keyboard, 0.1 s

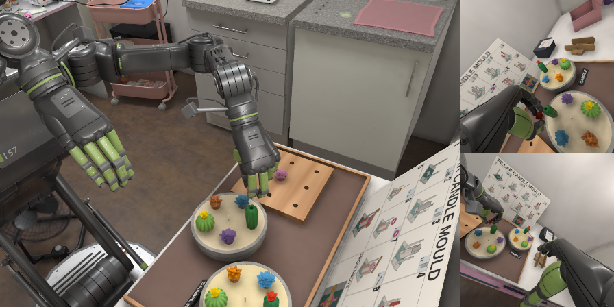R -236 426 474, 0 100 0, 79 0 -61, 96, tips 15 -12 123, 21 106 124, 4 106 125, -13 107 122, -28 104 102. L 10 588 553, -1 100 -1, -40 0 92, 14, tips 15 -32 124, 24 -61 125, 6 -61 124, -10 -41 58, -21 -41 52. Camera 738, -4 66 75, 100 6 0

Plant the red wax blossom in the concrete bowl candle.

L> r1 s6 x14
